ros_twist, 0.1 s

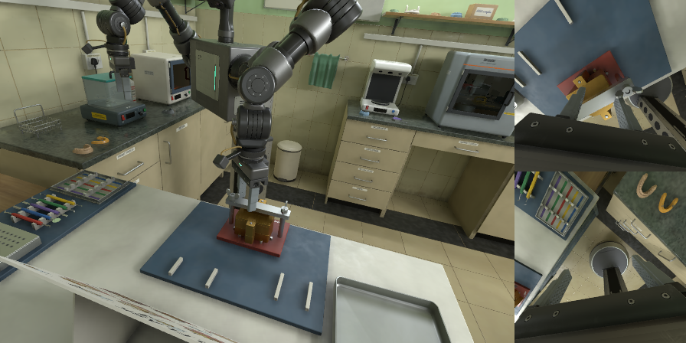R 455 21 286, 0 0 -100, 0 -100 0, 110. L 295 581 130, 0 0 -100, -13 -99 0, 53. Base. Camera 626 1047 526, -54 -70 -48, -82 57 9

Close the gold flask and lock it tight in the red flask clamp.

right_twist: {linear: {x: 0.000, y: 0.000, z: 0.000}, angular: {x: 0.00, y: 0.00, z: 0.00}}
right_gripper: {position: 0.110}
left_twist: {linear: {x: 0.159, y: -0.027, z: -0.001}, angular: {x: 0.00, y: 0.00, z: 0.00}}
left_gripper: {position: 0.053}
cmd_vel: {linear: {x: -0.001, y: 0.000}, angular: {z: 0.01}}
